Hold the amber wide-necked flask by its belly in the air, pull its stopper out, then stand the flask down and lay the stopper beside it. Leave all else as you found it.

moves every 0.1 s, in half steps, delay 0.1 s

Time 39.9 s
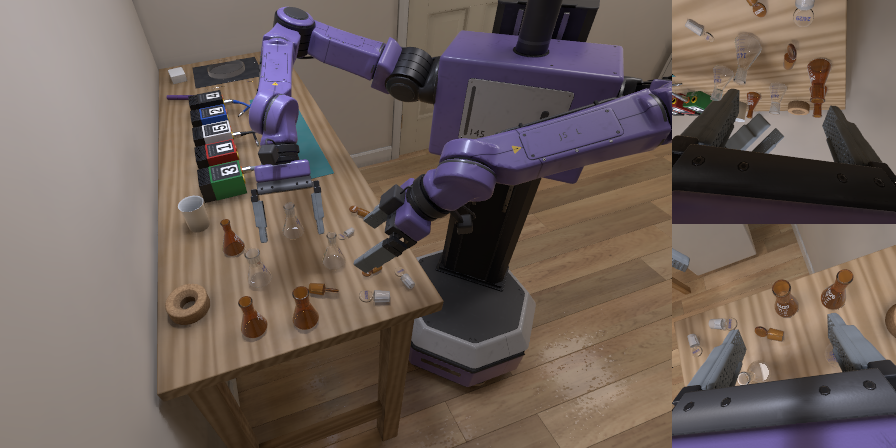C544 R473625372510576436401500485092e471575490 L505623364437576513479500402094e621562364

hold
hold
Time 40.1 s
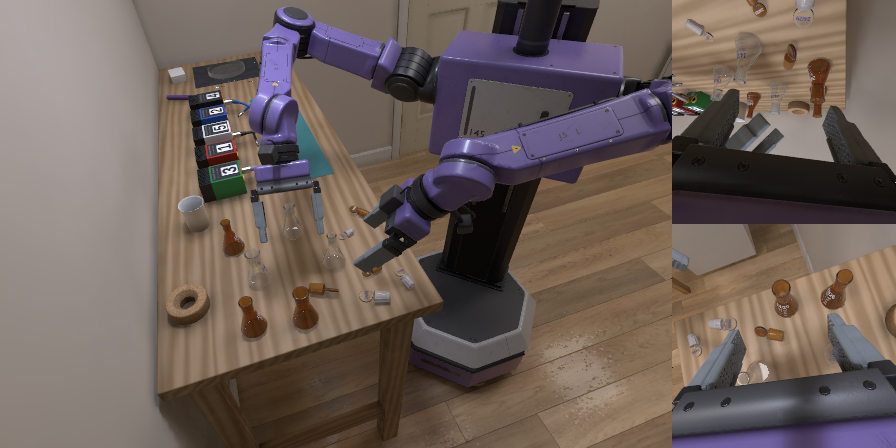C544 R473625372510576436401500485092e471575490 L505623364437577513479500402094e621562364

hold
hold
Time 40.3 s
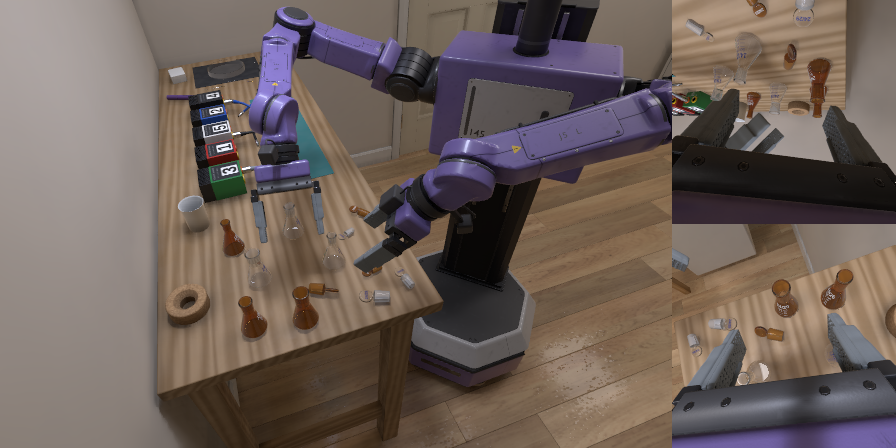C544 R473625372510576436401500485092e471575490 L505623364437577514479500402094e621562364

hold
hold
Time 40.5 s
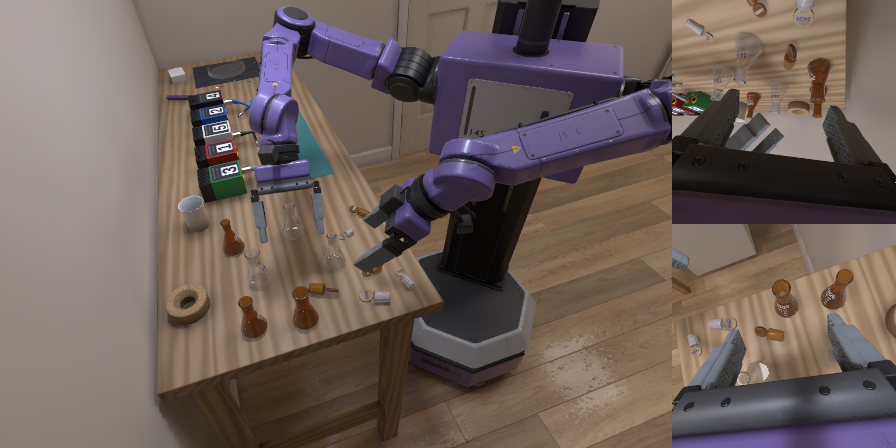C544 R473625372510577436401500485092e471575490 L505623364437577514479500402094e621562364

hold
